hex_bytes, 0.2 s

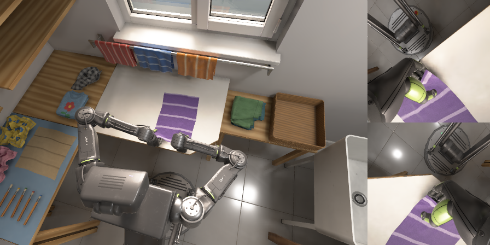R -53 1053 329, 18 67 72, -18 75 -64, 30, tips 15 24 124, 21 70 125, 4 70 125, -12 68 121, -28 71 109. L -246 1050 371, 19 67 71, 17 -74 65, 30, tips 15 -24 125, 21 -69 125, 4 -69 126, -13 -69 122, -28 -69 109. Base. Camera 1887, -6 92 39, 100 7 0

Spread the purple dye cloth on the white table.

800800800800800800AD2800800800800800800800800800800800800800800800800800800800800800B077FF7EB7FF800800800800800800800800800800800800800800800
